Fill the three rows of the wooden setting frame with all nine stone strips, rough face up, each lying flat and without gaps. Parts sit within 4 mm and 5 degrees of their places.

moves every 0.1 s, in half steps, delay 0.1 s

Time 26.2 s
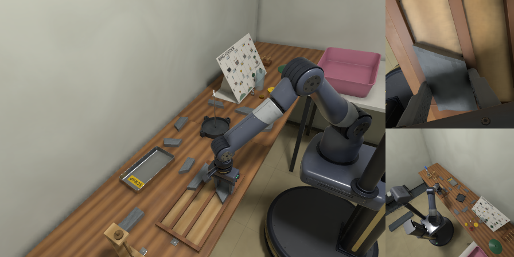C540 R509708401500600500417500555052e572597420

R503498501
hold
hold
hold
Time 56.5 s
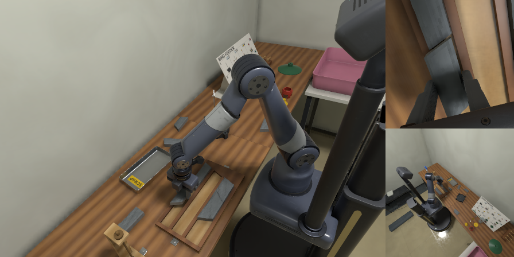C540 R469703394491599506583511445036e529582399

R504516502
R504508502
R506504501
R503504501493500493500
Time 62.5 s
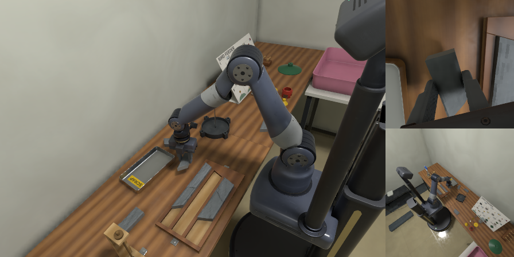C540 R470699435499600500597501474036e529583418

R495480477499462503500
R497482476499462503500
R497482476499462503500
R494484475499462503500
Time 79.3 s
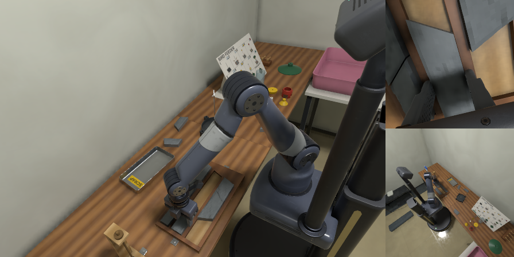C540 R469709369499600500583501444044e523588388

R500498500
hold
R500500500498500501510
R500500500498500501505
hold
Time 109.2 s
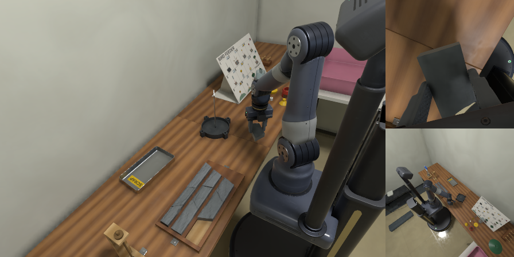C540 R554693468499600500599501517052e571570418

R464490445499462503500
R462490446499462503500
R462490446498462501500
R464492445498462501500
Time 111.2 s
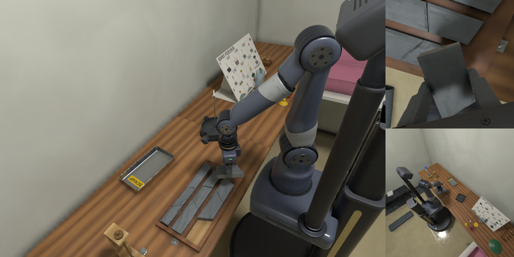C540 R514690408501600494495506600052e571569406

R463502448497462502500
R463502448498462501500
R462502446498462501500
R464502445497462499500
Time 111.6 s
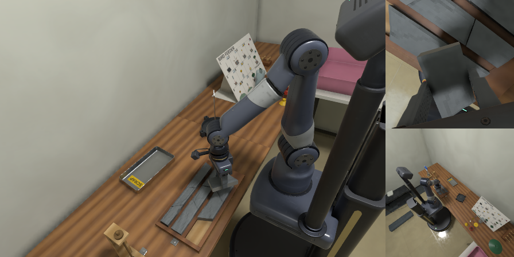C540 R506691396502600493467507594052e562570404

R465504446497462499500
R466504448497464499500
R465504446497462499500
R463504448498462501500
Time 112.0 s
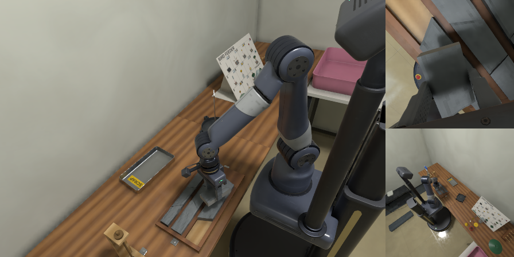C540 R497692382506600493439509579052e550573400

R460508442498462501500
R456510436499464498500
R452514429499470498500
R454518429498478501500
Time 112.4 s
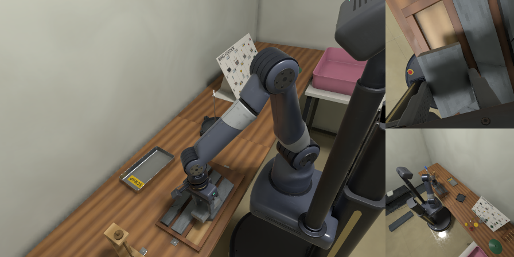C540 R488694370508600494422510562052e542576394

R467520450498488501500
R482518474
R495508491
R500500500
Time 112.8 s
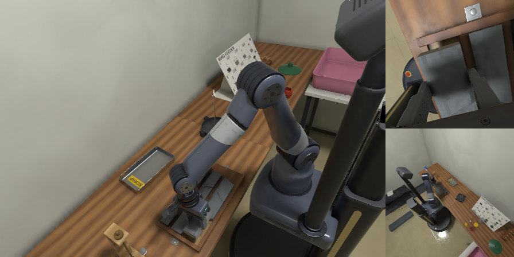C540 R482698360509599495417510555052e533582388

hold
R501498502
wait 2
R504496502
hold
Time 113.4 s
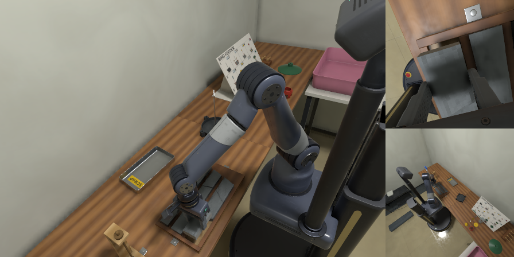C540 R482698361508599494417510555052e533582388

hold
hold
R501510502
R503524501
R503528501
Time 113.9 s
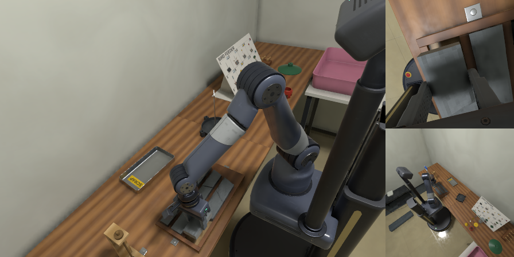C540 R482699361508600494417510555052e532582387

R500522500
R501518502
R501514502
R499508503
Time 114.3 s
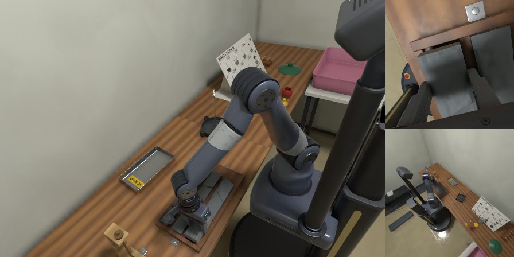C540 R482706361508599494417510555052e529585386

R499504503501498502500
R501504502504500507500
R501506502507500512500
R502506499507500512500
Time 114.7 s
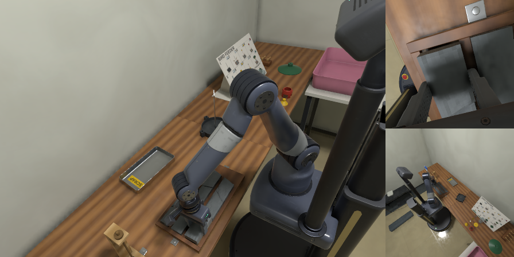C540 R482707361506600496417508555052e528585385

R502506499506500510500
hold
hold
R502498499
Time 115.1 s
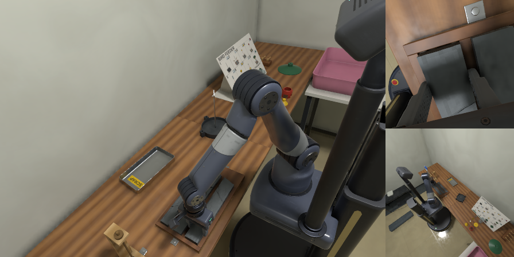C540 R482709360499600500417499555052e530585383

hold
hold
hold
R501500502498500501510
R501500502498500501505
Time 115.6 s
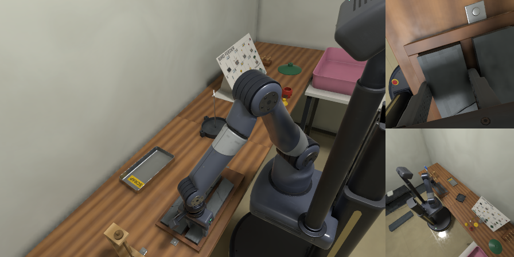C540 R482709360499600500416500555053e530585383

hold
hold
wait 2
R501488502
R501476502
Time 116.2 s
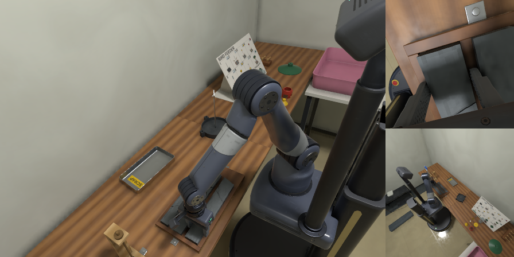C540 R482709360499600500416500555057e530585383

R502456503
R504438507
R508422514
R515416521502500499523
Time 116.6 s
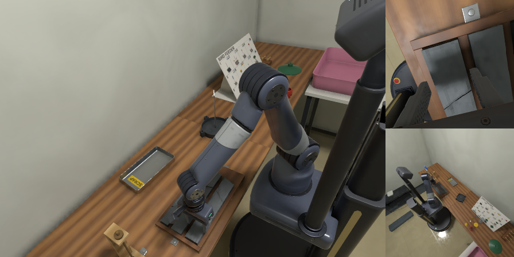C540 R483698361499600499416499555057e538579388

R521424530
R522440531500500500500
R518462526
R513478518
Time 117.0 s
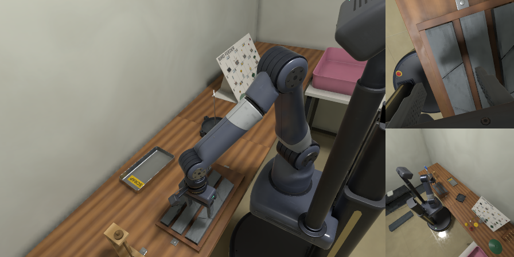C540 R487683367499600500417499555080e550574394

R506490510
hold
hold
hold
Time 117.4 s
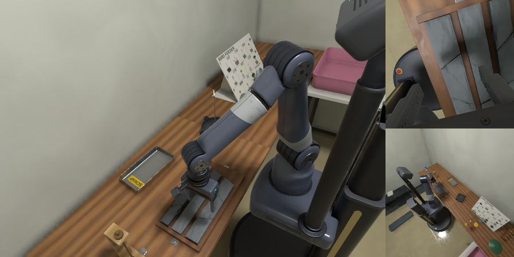C540 R488681369499600500417499555080e551573395

hold
hold
hold
hold
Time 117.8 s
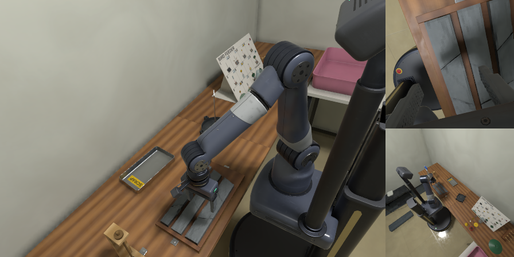C540 R488681369499600500417499555080e551573395

hold
hold
hold
hold
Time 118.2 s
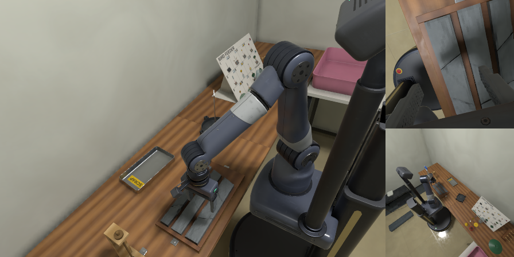C540 R488681369499600500417499555080e551573395

done
